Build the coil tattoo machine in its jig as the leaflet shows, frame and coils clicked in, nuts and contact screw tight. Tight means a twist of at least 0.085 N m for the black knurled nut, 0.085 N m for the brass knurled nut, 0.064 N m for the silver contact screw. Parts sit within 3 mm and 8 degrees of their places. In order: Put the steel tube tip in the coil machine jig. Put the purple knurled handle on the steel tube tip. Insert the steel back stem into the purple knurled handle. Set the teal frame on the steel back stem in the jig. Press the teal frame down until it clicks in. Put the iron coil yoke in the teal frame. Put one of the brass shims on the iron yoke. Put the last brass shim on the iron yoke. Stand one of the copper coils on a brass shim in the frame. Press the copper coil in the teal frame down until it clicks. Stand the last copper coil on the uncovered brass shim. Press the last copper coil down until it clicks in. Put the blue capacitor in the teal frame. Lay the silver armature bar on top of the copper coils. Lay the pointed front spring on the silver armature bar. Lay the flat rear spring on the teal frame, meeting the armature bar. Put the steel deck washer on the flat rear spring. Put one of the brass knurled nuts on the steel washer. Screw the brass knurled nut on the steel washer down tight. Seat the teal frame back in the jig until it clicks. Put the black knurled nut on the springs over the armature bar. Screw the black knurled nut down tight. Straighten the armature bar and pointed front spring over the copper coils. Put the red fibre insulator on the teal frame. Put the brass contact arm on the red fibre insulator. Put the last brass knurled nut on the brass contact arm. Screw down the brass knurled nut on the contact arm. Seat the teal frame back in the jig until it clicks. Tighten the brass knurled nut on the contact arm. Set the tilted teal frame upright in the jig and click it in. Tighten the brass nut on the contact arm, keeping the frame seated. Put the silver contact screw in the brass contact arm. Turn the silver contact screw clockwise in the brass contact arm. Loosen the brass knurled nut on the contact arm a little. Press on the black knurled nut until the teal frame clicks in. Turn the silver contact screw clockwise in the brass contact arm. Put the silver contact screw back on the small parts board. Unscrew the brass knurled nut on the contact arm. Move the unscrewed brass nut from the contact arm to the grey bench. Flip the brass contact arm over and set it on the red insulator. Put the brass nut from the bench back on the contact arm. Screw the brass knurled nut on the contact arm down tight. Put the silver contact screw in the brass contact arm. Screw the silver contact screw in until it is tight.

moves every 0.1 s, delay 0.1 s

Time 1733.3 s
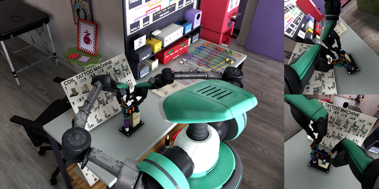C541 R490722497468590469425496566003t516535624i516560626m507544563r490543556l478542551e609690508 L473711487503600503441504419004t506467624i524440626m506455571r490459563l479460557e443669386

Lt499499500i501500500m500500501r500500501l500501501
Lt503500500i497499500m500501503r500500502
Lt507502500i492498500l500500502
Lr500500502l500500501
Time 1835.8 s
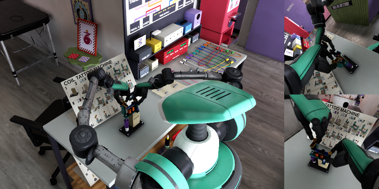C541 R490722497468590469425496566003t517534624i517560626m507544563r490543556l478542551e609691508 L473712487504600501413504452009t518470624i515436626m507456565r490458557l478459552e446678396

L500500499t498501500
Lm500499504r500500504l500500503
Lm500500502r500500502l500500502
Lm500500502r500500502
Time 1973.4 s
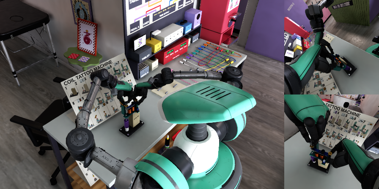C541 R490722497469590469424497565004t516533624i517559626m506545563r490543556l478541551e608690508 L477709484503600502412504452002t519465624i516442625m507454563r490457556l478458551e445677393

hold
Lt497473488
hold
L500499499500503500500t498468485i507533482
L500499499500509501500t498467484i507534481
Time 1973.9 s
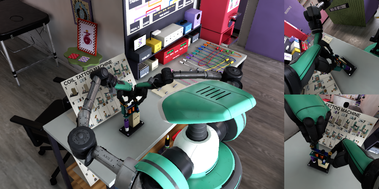C541 R490722497469590469424497565004t516533624i516559626m506545563r490543556l478541551e608690508 L477709484503600501410504457002t519465624i516442625m507454563r490457556l478458551e446677395

L500499499500511500500
L501499499500507500500t497467484i507534480
hold
L500499499
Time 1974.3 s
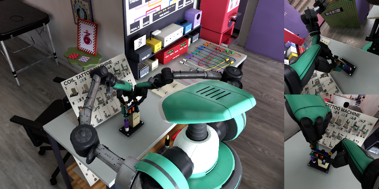C541 R490722497469590469424497565004t516533624i517559626m506545563r490543556l478541551e608690508 L477709484503600501406503465002t519465624i516442625m507454563r490457556l478458551e447678397

hold
Lt497474489i505527487
Lt499491497i502510497
Lt500501500i500499500
Lt500501500
Lt499502500i499499500
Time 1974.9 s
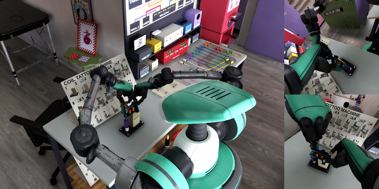C541 R490722497469590469424497565004t516533624i517559626m506545563r490543556l478541551e608690508 L477709484503600501406503465004t519466624i516440626m507454563r490457556l478458551e447678397

Lt499502500i499499500
Lt499506500i500495500m500500502r500501501l500501501
Lt498505500i500494499m500499504r500500503l500500503
Lt498504500m500501505r500501504l500501504
Lt498501500i500498500m500502507r500502507l501503504
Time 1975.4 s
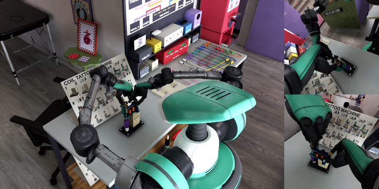C541 R490722497469590469424497565004t516533624i517559626m506545563r490543556l478541551e608690508 L477709484503600501406503466012t518472624i515435625m507454565r490458557l478459552e447678397

Lt498500500l501502505
Lm500501504r500501505
hold
Lm499500502l500500502
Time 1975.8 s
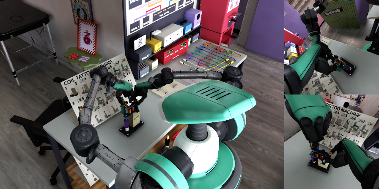C541 R490722497469590469424497565004t516533624i517559626m506545563r490543556l478541551e608690508 L477709484503600501406503466014t516473624i516433625m507456572r490460564l479461558e447678397

hold
Lm500500502
Rt501508498i501490497 L500496499m500500501
Rt500499500i500499500 L500489499
Ri500501500 L501483499
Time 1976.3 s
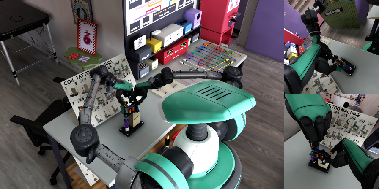C541 R490722497469590469424497565005t516532624i516559627m506545563r490543556l478541551e608690508 L477708484503600501406503466013t515473624i516433625m506457574r490460566l479461560e448677397

Rt500499500i500501500 L501480499e503488501
Rt500498500i500502500 L500484500
Rt500497500i500502499
Rt500492500i499509498m500498503r500499502l500500502
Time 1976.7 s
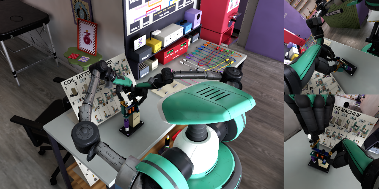C541 R490722497469590468424497565008t516531624i516562627m506545563r490543556l478541551e608690508 L477702484503600501406503466013t515473624i516433625m506457574r490460566l479461560e448674398

Rt500495500i499508499m500499504r500498506l500499503
Rt499498500i499505499m500499507r500500505l501498506
Ri499500500m500499507r500500503l501498505
Rm500498504r500500502l500500503
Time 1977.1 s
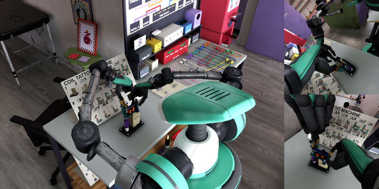C541 R490722497469590468424497565016t515526624i515569625m506544568r490542561l479540556e608690508 L477702484503600501406503466013t515473624i516433625m506457574r490460566l479461560e449674398

Rm500499503r500500502l500500502
R500500500i500499500m500500502r500500502l500500502
Rr500500502
L500500500
Ri500499500m500501501r500499501
Rr500499501
Rm500501501
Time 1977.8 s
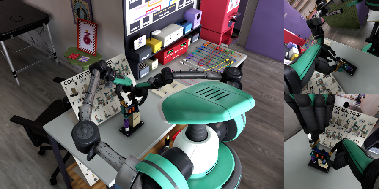C541 R490722497469590468424497565015t515526624i515568625m506543573r490541565l478539559e608690508 L477702484503600501406503466013t515473624i516433625m506457574r490460566l479461560e449674398

Rm500501501r500500501
R501498500t500496500i500503500r500500501 L499499499t500504500i500497500
R504490503t500493500i500506500 L494496495500496500500t500508500i500493500
R508481506 L489493489500492501500
R514473511501501500500 L483490483500488501500i499496500
R519470515 L479488479499486501500
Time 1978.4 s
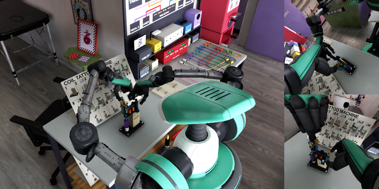C541 R492718499469590468424497565023t515520624i515573625m506544574r490540566l478539559e610690508 L475701482503600501408503461023t515479624i516427625m506457574r490460566l479461560e447673395

R524473520 L477488477499485500500e486494466
R528479524 L477490477499484500500e487492466
R530483526 L477493478499484501500
R530485526 L477497478499484501500
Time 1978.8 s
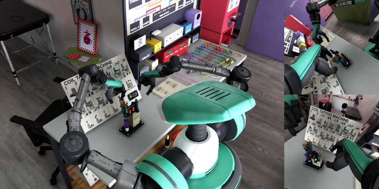C541 R500708506469590470425496566025t515519624i515574625m506544574r490540566l478539559e618687504 L466696473502600501418502443025t515481624i515426625m506457574r490460566l479461560e441671382

R525485523 L477497478500485501500
R520489518 L478499478499485500500
R511494510 L480499481499487500500
L484499485499490500500
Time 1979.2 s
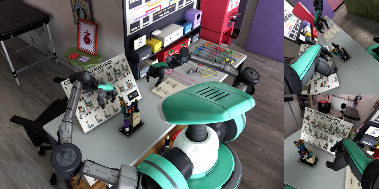C541 R511702516469590470425496566025t515519624i515574625m506544574r490540566l478539559e625686499 L457695464500600500432500426025t515481624i515426625m506457574r490460566l479461560e438671369

R500500500 L491499492500494501500
L497500497
hold
hold
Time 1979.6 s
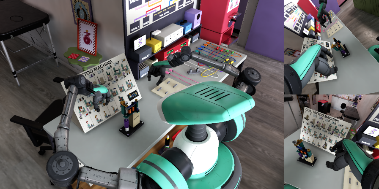C541 R512702517469590470425496566025t515519624i515574625m506544574r490540566l478539559e626685499 L452695460500600500440500420025t515481624i515426625m506457574r490460566l479461560e437671364

hold
hold
hold
hold
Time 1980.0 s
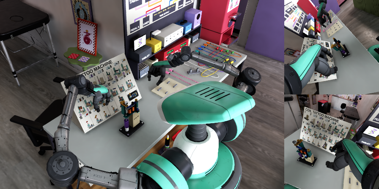C541 R512702517469590470425496566025t515519624i515574625m506544574r490540566l478539559e626685499 L453695460500600500440500420025t515481624i515426625m506457574r490460566l479461560e437671364

hold
hold
hold
hold
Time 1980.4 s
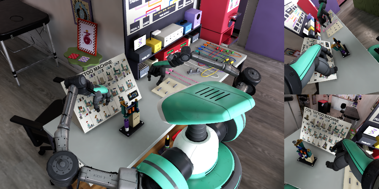C541 R512702517469590470425496566025t515519624i515574625m506544574r490540566l478539559e625685499 L453695460500600500440500420025t515481624i515426625m506457574r490460566l479461560e437671364

done
